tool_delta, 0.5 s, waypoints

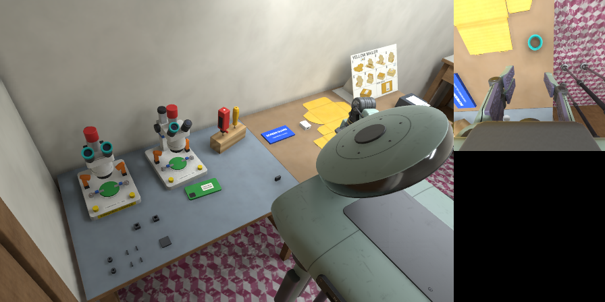R 579 910 1000, -3 100 4, 39 5 -92, 55. Base. Camera 1036, 4 69 72, 100 -6 0

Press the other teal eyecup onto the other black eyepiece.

R553512563495501503500 B500500500
